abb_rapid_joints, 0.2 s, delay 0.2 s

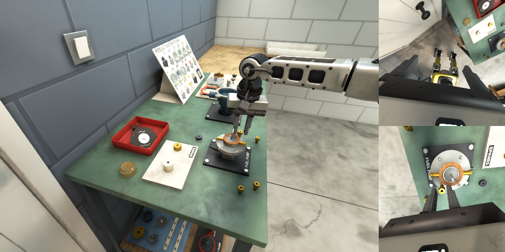R joints 100 64 -105 87 -86 83 -122, 470 -388 102, 0 0 -100, 57 82 0, 24. L joints 156 22 -124 77 -32 104 -137, 380 136 457, 0 0 -100, 0 -100 0, 110. Torso joints 429. Base. Head -25 36. Camera 119 -37 458, 73 -34 -59, -42 -91 0
T_ROB_R: MoveAbsJ [99.6,63.7,-105.4,87.4,-85.5,83.4,-122.3], vmax, fine, tool0;
T_ROB_R: g_MoveTo 23.8;
T_ROB_L: MoveAbsJ [156.5,21.7,-124.2,76.8,-32.5,104.4,-136.6], vmax, fine, tool0;
T_ROB_L: g_MoveTo 110.0;
Set_torso [428.9];
Set_base [0.0,0.0,0.0];
Set_head [-25.0,36.0];

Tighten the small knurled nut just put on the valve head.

T_ROB_R: MoveAbsJ [97.7,64.0,-102.7,87.3,-86.3,84.2,-153.0], vmax, fine, tool0;
T_ROB_R: g_MoveTo 9.8;
Set_base [-0.1,0.0,0.0];
